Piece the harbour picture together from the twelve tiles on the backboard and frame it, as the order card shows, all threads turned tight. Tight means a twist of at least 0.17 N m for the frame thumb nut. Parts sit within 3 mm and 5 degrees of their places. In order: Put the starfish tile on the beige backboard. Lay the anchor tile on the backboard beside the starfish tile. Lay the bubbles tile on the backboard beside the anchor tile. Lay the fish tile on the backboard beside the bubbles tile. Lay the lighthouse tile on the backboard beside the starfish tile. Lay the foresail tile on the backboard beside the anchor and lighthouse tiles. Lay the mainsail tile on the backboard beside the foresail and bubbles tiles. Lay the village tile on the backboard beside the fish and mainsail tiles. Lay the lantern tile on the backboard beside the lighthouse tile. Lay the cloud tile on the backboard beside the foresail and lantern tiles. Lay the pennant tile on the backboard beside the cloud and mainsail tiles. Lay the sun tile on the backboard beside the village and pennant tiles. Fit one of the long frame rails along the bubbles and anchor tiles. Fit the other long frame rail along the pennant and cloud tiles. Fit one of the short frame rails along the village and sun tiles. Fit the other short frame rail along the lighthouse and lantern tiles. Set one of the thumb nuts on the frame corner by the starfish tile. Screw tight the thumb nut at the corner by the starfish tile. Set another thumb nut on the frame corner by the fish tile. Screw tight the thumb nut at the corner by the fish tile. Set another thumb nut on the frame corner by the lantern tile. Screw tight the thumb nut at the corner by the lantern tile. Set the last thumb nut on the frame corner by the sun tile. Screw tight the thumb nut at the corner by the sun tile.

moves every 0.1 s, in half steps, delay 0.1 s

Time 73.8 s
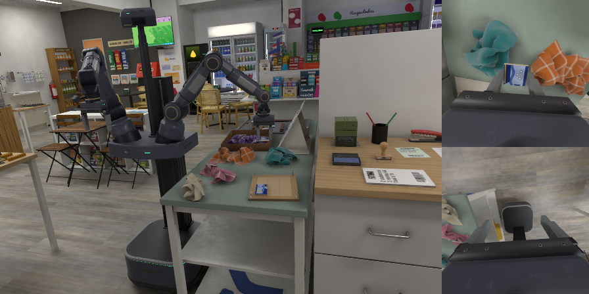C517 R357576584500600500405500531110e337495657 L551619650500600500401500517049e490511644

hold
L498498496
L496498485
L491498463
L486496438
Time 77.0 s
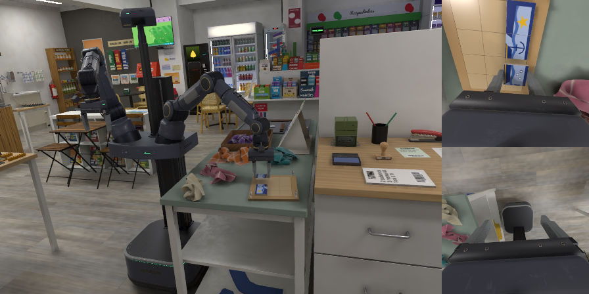C517 R357576584500600500405500531110e337495657 L537640569500600500401500517049e488534609

L499522502
L498514499
L498506499
L498502499
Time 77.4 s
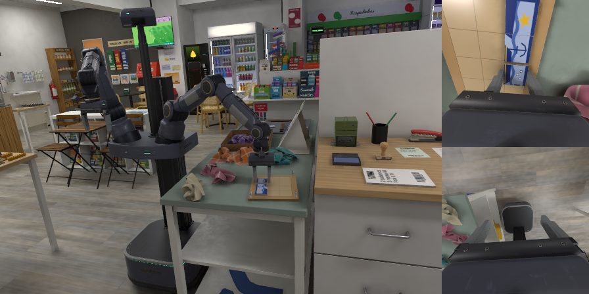C517 R357576584500600500405500531110e337495657 L537645568500600500401500517049e489537607

hold
L497500501
hold
L499498502
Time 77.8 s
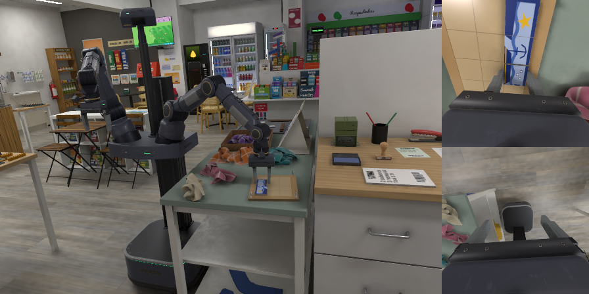C517 R357576584500600500405500531110e337495657 L537646568500600499401500517049e489538607

hold
hold
L499498502500500500510
L499496502500500500508
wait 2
L498498503
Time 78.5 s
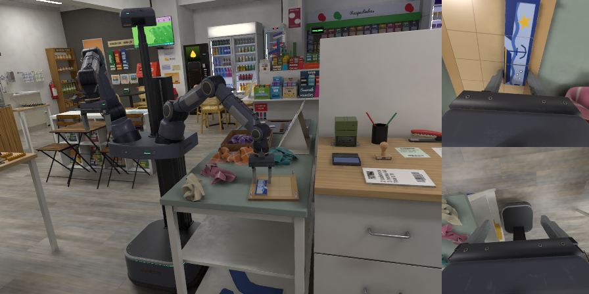C517 R357576584500600500405500531110e337495657 L537646568500600500401500517057e489538607

hold
hold
L499494502
L499490502
L499480502
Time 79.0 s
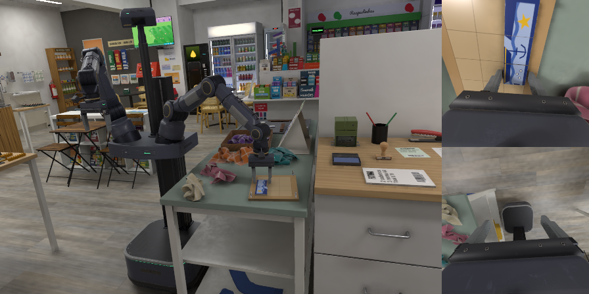C517 R357576584500600500405500531110e337495657 L537645568500600500401500517057e489538607

L499470504
L497462508500498500500
L495460514
L487458530500496500500
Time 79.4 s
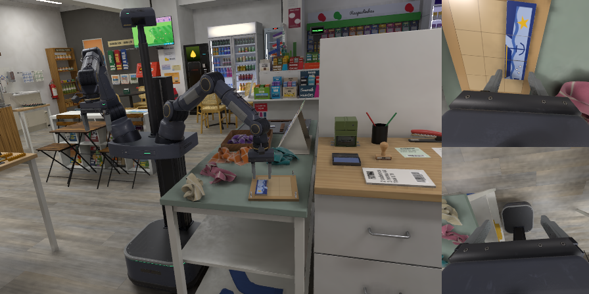C517 R357576584500600500405500531110e337495657 L536638569500600500401500516057e487532609

L480454551500494500500
L471448572500490500500
L463444586500488500500
L461444594502488501500
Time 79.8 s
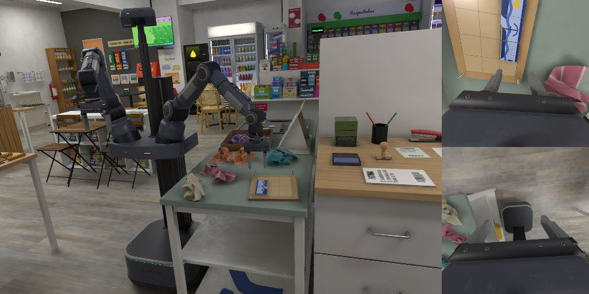C517 R357576584500600500405500531110e337495657 L532629580500600499401500511057e484522615

L462452592502488501500
L468462580500490500500
L475474563500492500500
L485484540
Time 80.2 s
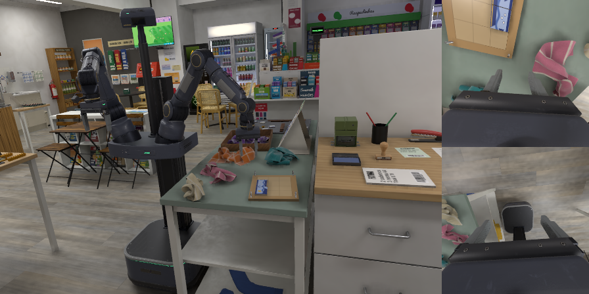C517 R357576584500600500405500531110e337495657 L524620599500600499400500502057e476506629

L491492520502498501500
L497496508
L498498503
hold
hold
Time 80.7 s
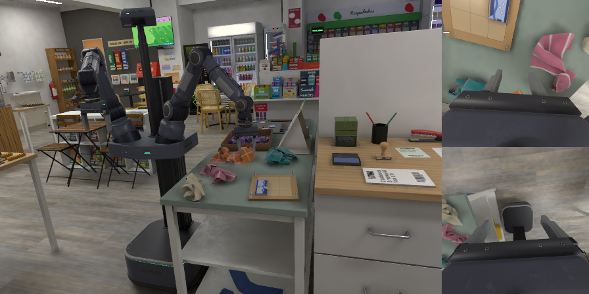C517 R357576584500600500405500531110e337495657 L523619602500600500400500501057e476505631

B498500500
B494499500
B487498500
B480497500
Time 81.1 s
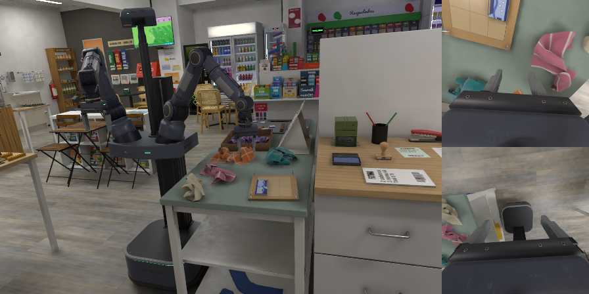C517 R357576586500600500405500531110e337495658 L523619603500600500400500501057e476505632

B472497500
B466496500
B459495500
B454494500
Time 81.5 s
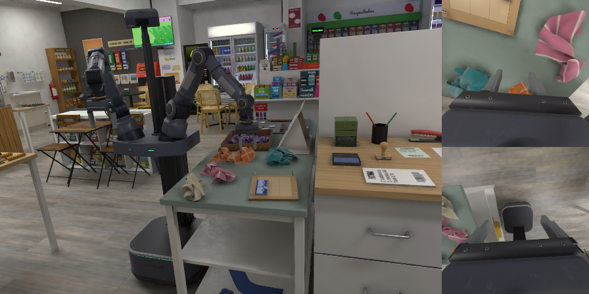C517 R360576598500600500405500531110e339495669 L526619615500600500400500501057e478505643

B448493500
B443493500
B438492500
B435492499
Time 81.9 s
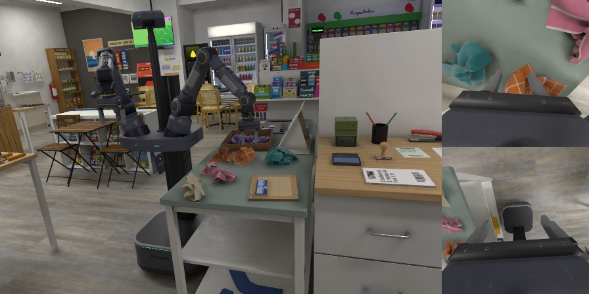C517 R364576624500600500405500531110e344495697 L531619641500600500400500501057e483505670

B432491499
B431491500
B429491500
B427491500
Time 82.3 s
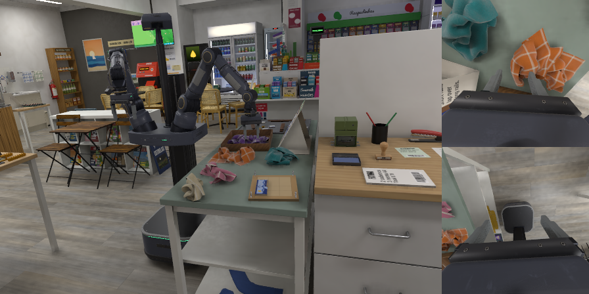C517 R369576650500600500405500531110e348495719 L535619666500600500400500501057e487505692

B426491500
B425490500
B428491500
B429491500
